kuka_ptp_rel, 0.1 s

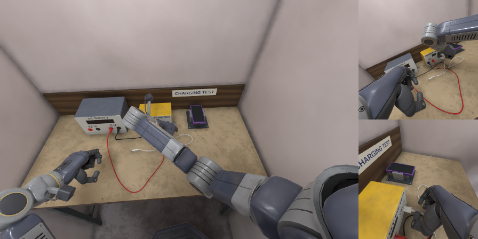R joints -26 45 -17 53 -24 -107 151, 565 -46 64, 47 1 -88, -30 -94 -18, 11, tips 17 29 107, 18 65 108, 7 44 74, -10 41 66, -21 39 60. L joints 28 -6 3 129 44 -90 -24, 381 204 158, 16 -34 -93, -96 17 -23, 11, tips 18 -29 106, 18 -65 108, 6 -44 74, -10 -40 66, -21 -39 60. Torso joints 614. Base. Camera 109 -15 672, 63 -14 -76, -21 -98 0

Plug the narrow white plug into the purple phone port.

R: PTP_REL {A1 -0.16, A2 0.39, A3 -1.04, A4 0.61, A5 0.08, A6 0.87, A7 -3.32}
R: GRIP(9.2)
L: GRIP(10.7)
